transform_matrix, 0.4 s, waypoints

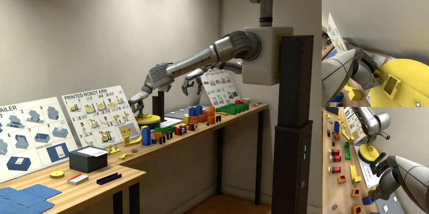R 528 -87 191, 0 0 -100, 74 67 0, 53, tips 13 16 134, 26 85 136, 7 85 136, -11 44 71. L 703 240 87, 0 -2 -100, -52 -86 2, 23, tips 15 -31 134, 25 -70 135, 6 -71 135, -11 -45 63. Base. Camera -758 2057 604, 57 -80 -20, -82 -58 0
right matrix: -0.669 0.743 0.001 0.528 0.743 0.669 0.000 -0.087 0.000 0.001 -1.000 0.191; gripper: 0.053; thumb: 0.013 0.016 0.134; index: 0.026 0.085 0.136; middle: 0.007 0.085 0.136; ring: -0.011 0.044 0.071
left matrix: 0.856 -0.517 -0.001 0.703 -0.517 -0.856 -0.019 0.240 0.009 0.016 -1.000 0.087; gripper: 0.023; thumb: 0.015 -0.031 0.134; index: 0.025 -0.070 0.135; middle: 0.006 -0.071 0.135; ring: -0.011 -0.045 0.063
base: 0.000 0.000 0.000

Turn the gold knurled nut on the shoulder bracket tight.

right matrix: -0.669 0.743 0.001 0.528 0.743 0.669 0.001 -0.087 0.000 0.001 -1.000 0.191; index: 0.026 0.086 0.136; middle: 0.006 0.086 0.136; ring: -0.011 0.044 0.070
left matrix: 0.889 -0.459 0.001 0.703 -0.459 -0.889 -0.001 0.240 0.001 0.001 -1.000 0.087; gripper: 0.003; thumb: 0.017 -0.047 0.130; index: 0.025 -0.063 0.133; middle: 0.007 -0.063 0.133; ring: -0.011 -0.043 0.067
